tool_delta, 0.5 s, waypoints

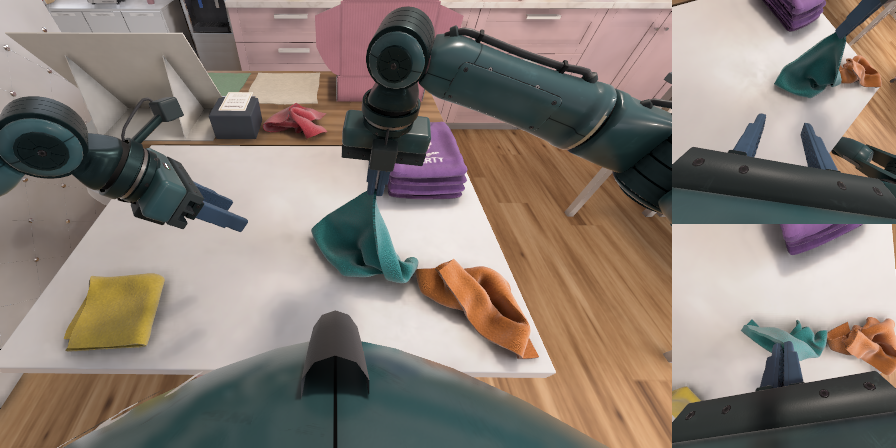R 65 317 359, -1 99 10, 99 3 -14, 3. L -158 318 301, 56 78 27, 58 -14 -80, 50. Base. Head 0 49. Camera 1288, 0 75 66, 100 0 0

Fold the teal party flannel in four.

R489499450510510461503 L501504490492516513500 B500500500
